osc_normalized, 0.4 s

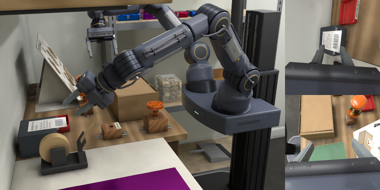R 558 -98 197, -1 61 -79, 100 1 0, 100. L 724 323 130, 73 -34 -60, -64 -1 -77, 40. Base. Camera 747 1219 479, -25 -91 -34, -96 27 -3

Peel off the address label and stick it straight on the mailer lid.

[0.000, -0.001, 0.000, 0.000, 0.000, 0.000, -0.82, 0.191, -0.081, -0.215, 0.006, 0.003, -0.007, 0.27, 0.000, 0.000, 0.000]
